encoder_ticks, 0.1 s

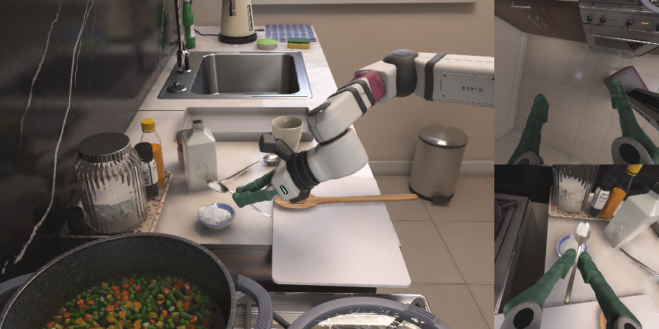R joints -7 84 101 -153 70 84, 394 -610 71, 42 -72 -55, -87 -49 -1, 5. L joints 42 120 121 -57 89 20, 291 286 330, 41 0 -91, -29 -95 -13, 100. Torso joints 765. Camera 857 -92 542, -58 -64 -50, -73 68 -1
1967,3004,3200,302,2840,2998,5,2520,3414,3427,1394,3065,2279,100,765

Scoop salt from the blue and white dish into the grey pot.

1967,3000,3203,292,2843,3001,0,2521,3413,3427,1394,3065,2279,100,765
